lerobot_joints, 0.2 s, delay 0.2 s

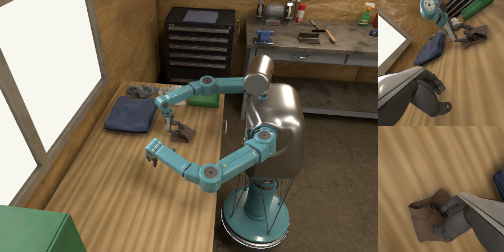R joints 101 0 -101 41 105 -99 22, 526 -72 862, -79 -25 -56, 54 17 -83, 19, tips 15 30 124, 21 64 125, 4 64 125. L joints 92 48 -76 79 99 -62 -29, 619 240 903, 0 0 -100, -57 82 0, 31, tips 15 -24 124, 21 -70 125, 4 -70 125. Torso joints 210. Base. Camera 291 1210 1979, 11 -76 -64, -99 -15 1
{"right_j1.pos": 101.3, "right_j2.pos": 0.0, "right_j3.pos": -101.5, "right_j4.pos": 40.7, "right_j5.pos": 105.1, "right_j6.pos": -98.9, "right_j7.pos": 22.4, "right_grip.pos": 20, "right_thumb_x.pos": 14.8, "right_thumb_y.pos": 29.9, "right_thumb_z.pos": 123.9, "right_index_x.pos": 21.2, "right_index_y.pos": 63.5, "right_index_z.pos": 125.1, "right_middle_x.pos": 4.3, "right_middle_y.pos": 63.9, "right_middle_z.pos": 125.2, "left_j1.pos": 92.4, "left_j2.pos": 48.3, "left_j3.pos": -75.6, "left_j4.pos": 79.2, "left_j5.pos": 99.1, "left_j6.pos": -62.2, "left_j7.pos": -28.6, "left_grip.pos": 32, "left_thumb_x.pos": 14.7, "left_thumb_y.pos": -23.9, "left_thumb_z.pos": 124.2, "left_index_x.pos": 20.8, "left_index_y.pos": -69.9, "left_index_z.pos": 125.3, "left_middle_x.pos": 3.7, "left_middle_y.pos": -70.1, "left_middle_z.pos": 125.1, "t1.pos": 210.0, "forward.pos": 0.0, "left.pos": 0.0, "turn_left.pos": 0.0}

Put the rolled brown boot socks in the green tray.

{"right_j1.pos": 102.6, "right_j2.pos": 4.2, "right_j3.pos": -100.9, "right_j4.pos": 49.8, "right_j5.pos": 103.3, "right_j6.pos": -93.8, "right_j7.pos": 27.0, "right_grip.pos": 26, "right_thumb_x.pos": 14.7, "right_thumb_y.pos": 26.9, "right_thumb_z.pos": 124.2, "right_index_x.pos": 21.0, "right_index_y.pos": 66.7, "right_index_z.pos": 125.1, "right_middle_x.pos": 4.3, "right_middle_y.pos": 66.8, "right_middle_z.pos": 125.3, "left_j1.pos": 92.4, "left_j2.pos": 48.3, "left_j3.pos": -75.6, "left_j4.pos": 79.3, "left_j5.pos": 99.1, "left_j6.pos": -62.2, "left_j7.pos": -28.6, "left_grip.pos": 33, "left_thumb_x.pos": 14.9, "left_thumb_y.pos": -23.7, "left_thumb_z.pos": 124.2, "left_index_x.pos": 20.8, "left_index_y.pos": -69.9, "left_index_z.pos": 125.2, "left_middle_x.pos": 3.8, "left_middle_y.pos": -69.4, "left_middle_z.pos": 125.1, "t1.pos": 210.0, "forward.pos": -0.1, "left.pos": 0.0, "turn_left.pos": 0.0}
